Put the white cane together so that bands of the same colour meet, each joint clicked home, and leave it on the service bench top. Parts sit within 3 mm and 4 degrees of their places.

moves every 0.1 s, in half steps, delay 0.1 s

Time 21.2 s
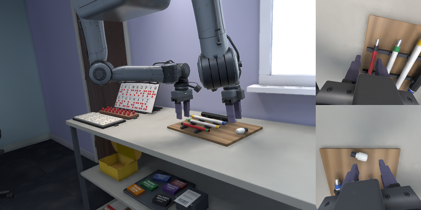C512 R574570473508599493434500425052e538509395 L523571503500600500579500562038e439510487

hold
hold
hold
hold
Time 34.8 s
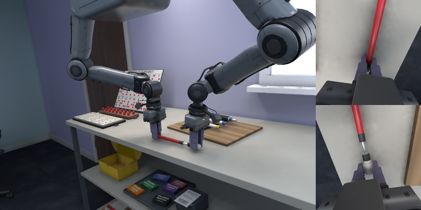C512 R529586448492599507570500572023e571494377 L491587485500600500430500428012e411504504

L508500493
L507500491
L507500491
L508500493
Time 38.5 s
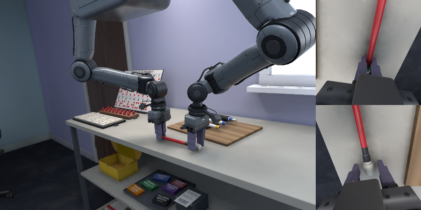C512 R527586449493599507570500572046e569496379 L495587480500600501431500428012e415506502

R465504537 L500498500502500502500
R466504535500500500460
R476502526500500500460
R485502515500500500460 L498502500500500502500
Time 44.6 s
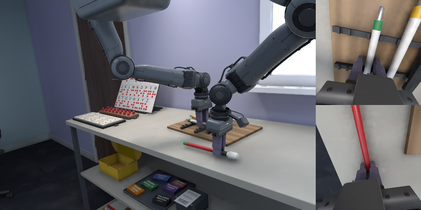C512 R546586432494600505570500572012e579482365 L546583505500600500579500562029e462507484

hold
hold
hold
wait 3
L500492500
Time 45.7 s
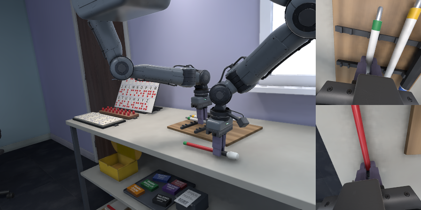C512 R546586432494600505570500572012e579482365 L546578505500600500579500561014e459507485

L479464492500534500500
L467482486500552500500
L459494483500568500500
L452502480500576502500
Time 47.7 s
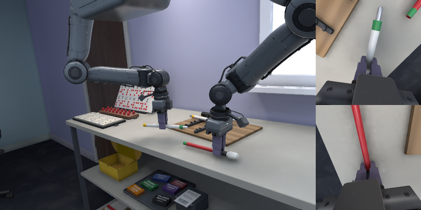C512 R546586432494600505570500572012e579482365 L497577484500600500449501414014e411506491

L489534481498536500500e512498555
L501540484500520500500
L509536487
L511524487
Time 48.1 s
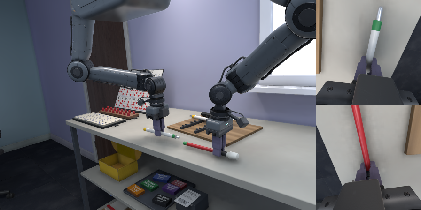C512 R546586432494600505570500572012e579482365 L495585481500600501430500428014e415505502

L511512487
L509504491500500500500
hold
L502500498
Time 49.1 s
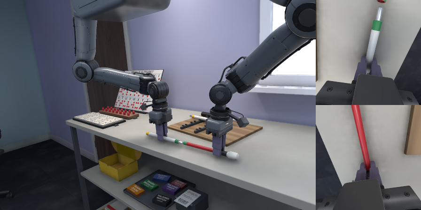C512 R546586432494600505570500572012e579482365 L497587478500600500430500428014e418506502

L508500495
L510500493
L509498491
L508498493
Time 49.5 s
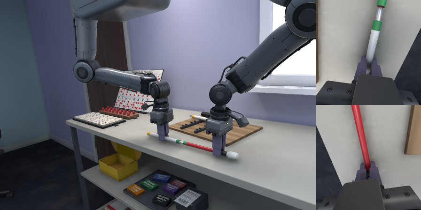C512 R546586432494600505570500572012e579482365 L499587477500600500430500428014e419507501

L506500496
hold
hold
hold
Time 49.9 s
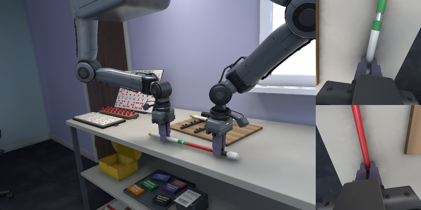C512 R546586432494600505570500572012e579482365 L500587476500600500430500428014e420507501

L502500498
L506500494
L509500489
L511500489
R496500502502500502500 L511500491
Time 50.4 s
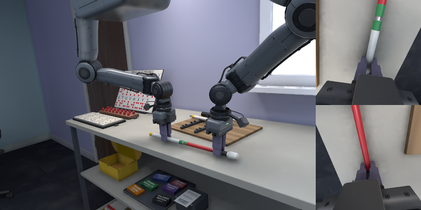C512 R546586432494600505570500572012e579482365 L502587474500600500430500428014e422507500

R494498506 L509498491498500498500
R489496509 L509498489496500496500
R485496515504500504500 L511496487
R481496517504500506500 L515496485496500496500
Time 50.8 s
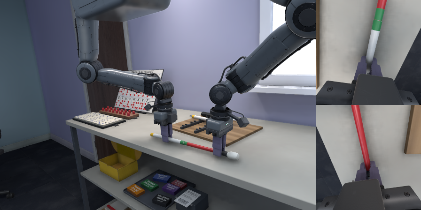C512 R546586432495600505570500572012e579482364 L502587474500600500430500428014e422507500

R481496517506500506500 L517496483
R479496520 L517494483496500494500
hold
hold
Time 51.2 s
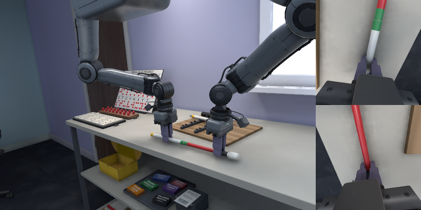C512 R546587432495600505570500572012e579482364 L502587474500600500430500428014e422507500

hold
R485496513504500506500 L511494487496500496500
R491496509502500504500 L506496494498500498500
R496498504502500502500 L502498498500500500500
R500500500500500500500 L496500502
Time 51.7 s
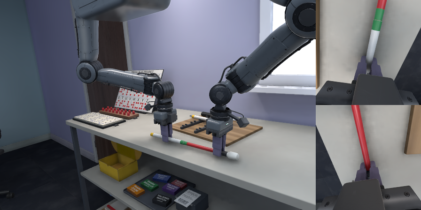C512 R546586432495600505570500572012e579482364 L502587474500600500430500428014e422508499

R502500496 L496500502
L496500502502500502500
hold
hold
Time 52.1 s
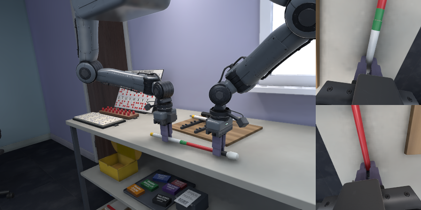C512 R546586432494600506570500572012e579482364 L502587474500600500430500428014e422508499

R504500498500500498522 L496502504500500500500
L498502502
hold
L500500500
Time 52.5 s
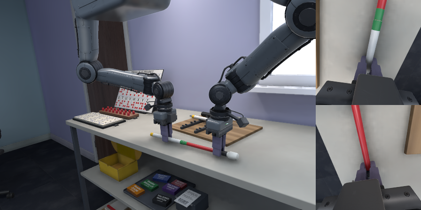C512 R546586432495600506570500572012e579482364 L502587474500600500430500428014e422507500

R496502504500500502500
R483500517502500504500 L500498500500500500500
R466500535504500504500 L498500502502500502500
R451500548506500506500
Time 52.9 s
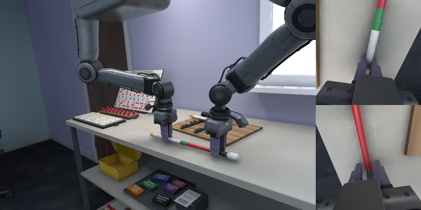C512 R543586434493600506570500572034e578484366 L502587474499600501430500428014e423508499

R440500559509500509500
R435500565511500509500e479534540 L500500502502500502500
R431500569511500509500
R433500567509500511500
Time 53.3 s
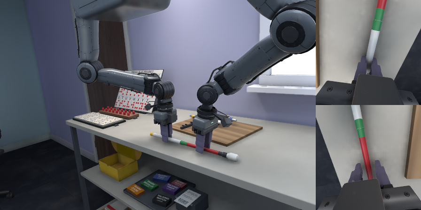C512 R530587447487598513570500572034e573492374 L502587474499600501430500428014e423508499

R438500561509500509500 L498500500
R448498552509500507466
R463498537506500506500
R478500522504500504500
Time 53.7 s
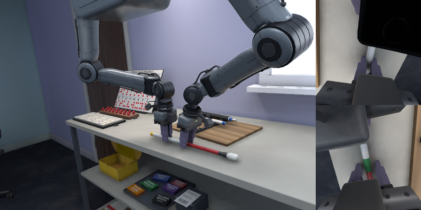C512 R517586460481596519570500572034e568497381 L502587474499600501430500428014e423508499

R491500509
hold
hold
hold
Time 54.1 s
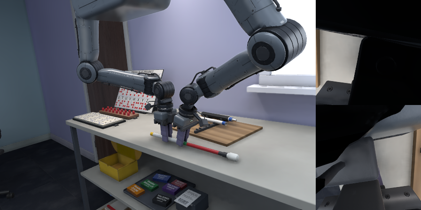C512 R516586461480596520570500572014e567498381 L502587474499600501431500428014e423508499

hold
R500500502
Le519500513
Le532500526
Le534498528
Le536496527
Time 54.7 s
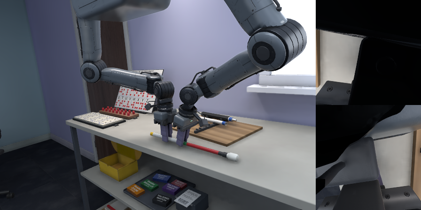C512 R516586461480596520570499572014e567498381 L502587475499600502431500428014e427507504

Le538494531
L500500500500500502528e536496527
L500500498
R502500500
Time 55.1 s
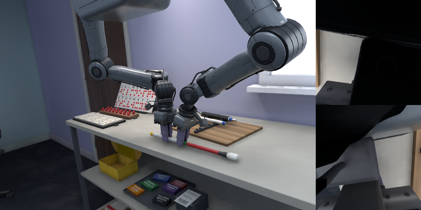C512 R516586461480596520570500572014e567498381 L502587474499600501431500428018e433506511

hold
L502502500
hold
R502500498 L500496502
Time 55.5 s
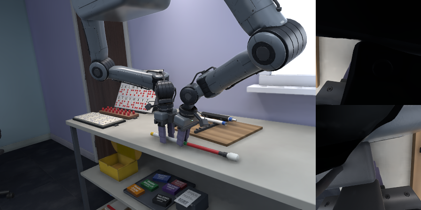C512 R516586461480596520570500572014e567498381 L502587474498600502431500428042e434506510

R506500494 L496490504
R513500487 L492480507
R524500474 L491466511500498500500
R535500463 L495460516500490500500e473512440
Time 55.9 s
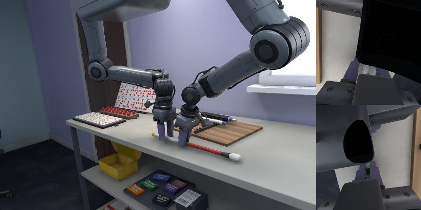C512 R519586458480596520570500572014e569496378 L501582476498600502431500428042e431507506

R545500455 L508460521500476500500e481516409
R549500452 L518468527500458500500
R551500452 L534480532502438500500
R549500452 L547490533502426500500
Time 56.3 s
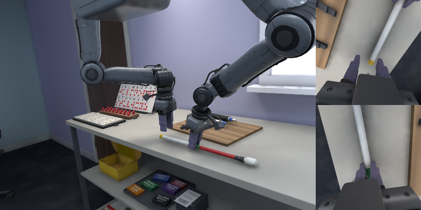C512 R529587448480596520570500572014e575489370 L505575481498600501456500410042e430510488

R549500452500500500500 L557492536500420500500
R549500452 L559494534500418500500
R551500452 L559494534502416500500
R547500454 L557494536502416498500
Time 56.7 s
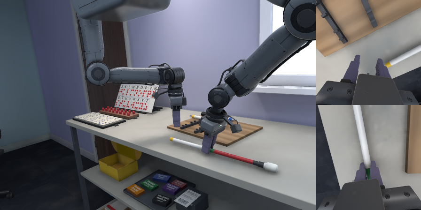C512 R540586438480596520570500572014e579481362 L517574489497600500517500401042e437510483

R541500459 L557492536502418498500
R534500465 L557492534500418498500
R524500476 L559494534500418498500
R513500487 L559494534502418500500
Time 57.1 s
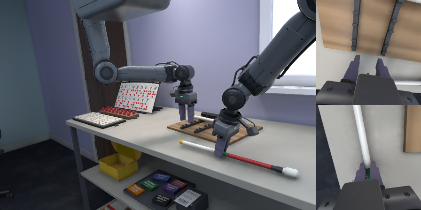C512 R547586430480596520570500572014e582475358 L530573496499600498572500431042e445510485

L557494536502418500500
L557494534502418498500
L557494534502418498500
L557494536502418500500
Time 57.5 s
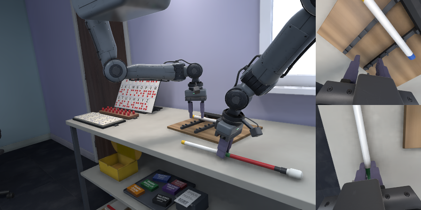C512 R548587429480596520570500572014e582474357 L542572504500600499599500487042e455508489

L559494536502418500500
L555494534502422500500
R500500500 L548494528502430500500
L540496523502442500500
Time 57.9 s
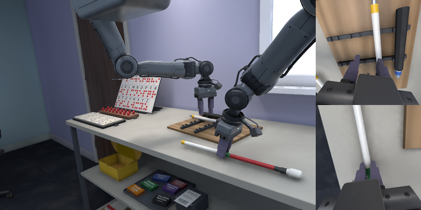C512 R548587430480596520570500572014e582474357 L554570511499600499589501545042e466505492

L527498516502462498500
L515498509500478498500
L504500504
hold
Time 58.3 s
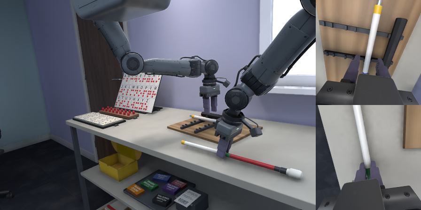C512 R548587429480596520570500572014e582474357 L558570514500600499579500562042e471503492

hold
L500506500502500500489
L500514500
L498526500e503498510
L498538500
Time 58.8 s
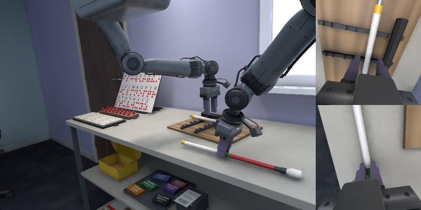C512 R548587429480596520570500572014e582474357 L558572514500600500579500562038e471503494

L498544502
L500542498
L500530498
L500518500
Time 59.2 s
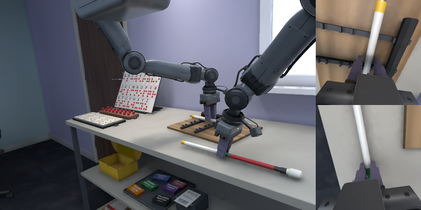C512 R548587429480596520570500572014e582474357 L557581514500600500579500562031e472502495

L500508502
hold
hold
L500500500500500500469
hold
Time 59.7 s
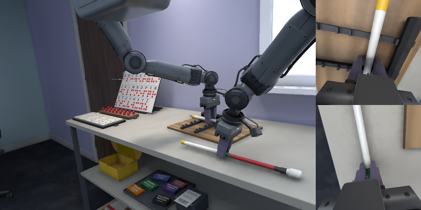C512 R548587430480596520570500572014e582474357 L557583514500600500579500562031e473502495

L500500500
hold
hold
hold
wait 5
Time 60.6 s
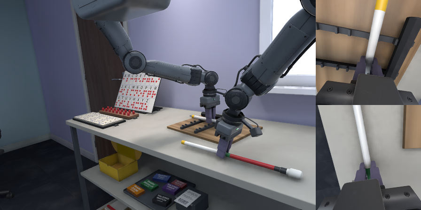C512 R548587430480596520570500572014e582474357 L558583514500600500579500562016e473502495

hold
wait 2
L498492498
L498482498
L498468500500502500500
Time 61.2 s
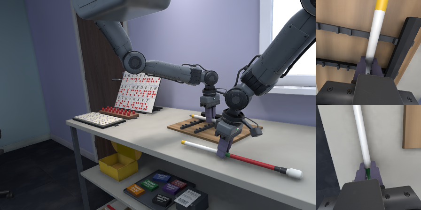C512 R548587429480596520570500572014e582474357 L557581514500600500579500562016e472502494

L498458500500506500500
L486456495500518502500
L471464490500534502500
L457480485498552500500
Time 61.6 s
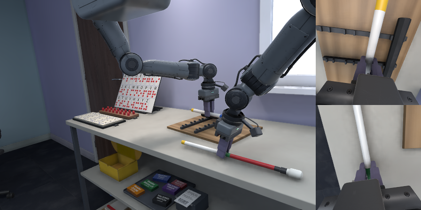C512 R548587430480596520570500572014e582474357 L554572513500600501587500550016e467505493

L445494482498566500500
L436502479500576500500
L432506477500580500500
L432508477500580502500e449512488
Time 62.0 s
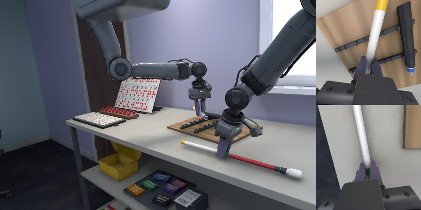C512 R548587429480596520570500572014e582474357 L541572508501600500600499496016e453508490

L434506477500580502500e455508489
L434506479500580500500
L432508479498580500500
L432508477498582502500
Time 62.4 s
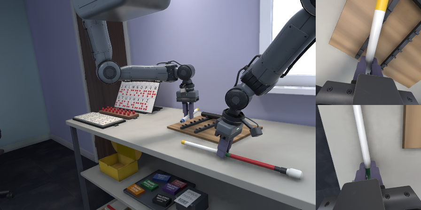C512 R548587429480596520570500572014e582474357 L526573503501600500579500439016e442510487

L432506479500580502500
L434506479500580500500
L432506479500580500500
L434506477500580502500
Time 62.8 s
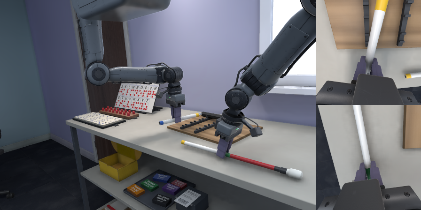C512 R548587429480596520570500572014e582474357 L511575498501600500529500404016e431510486

L434506477500580502500e444494502
L434506477498580500500e435490511
L432508477498580500500e432484525
L438510479500576500500e440480555
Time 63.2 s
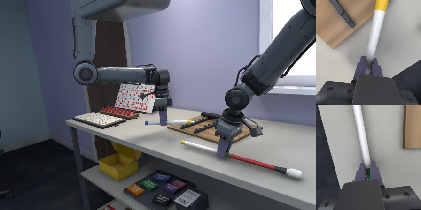C512 R548587429480596520570500572014e582474357 L496576493500600500469500405016e417508489

L448514478500570500500e452478582
L462524481500554500500
L479536484498536500500
L495540484498518500500
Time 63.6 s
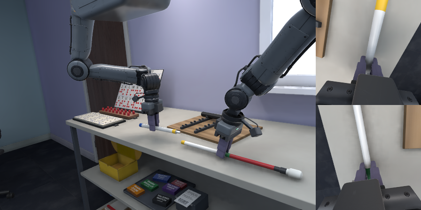C512 R548587430480596520570500572014e582474357 L488581489500600500433500426016e411503507

L507536485500506500500
L513524485
L511512489
L508504493
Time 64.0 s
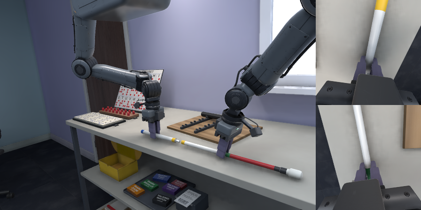C512 R548587429480596520570500572014e582474357 L489587486500600500430500428016e414502511

L506500496
hold
hold
hold
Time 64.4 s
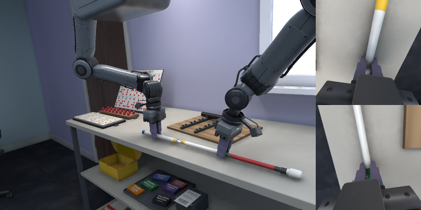C512 R548587430480596520570500572014e582474357 L490587485500600500431500428016e415503511

hold
L502498498
L506498496
L508498493
L508498493
L507498491
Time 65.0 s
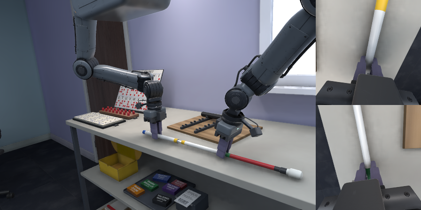C512 R548587429480596520570500572014e582474357 L491587484500600500431500428016e416503510

L507500491
R500500500 L506500494
hold
hold
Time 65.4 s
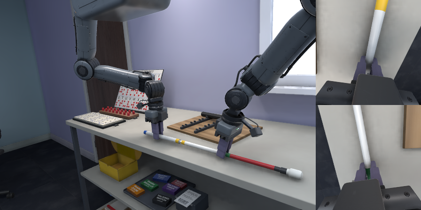C512 R548587429480596520570500572014e582474357 L493586483500600500431500428016e417504509

hold
L504500498
L508500493
L511500491
L511500489
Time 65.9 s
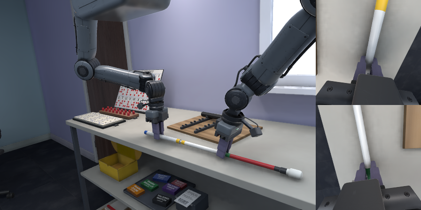C512 R548587429480596520570500572014e582474357 L494586482500600500431500428016e418504508

R498500502 L509498491498500498500
R494498506500500502500 L508498493
R489498511502500502500 L509498491
R487498513504500504500 L513496487496500496500
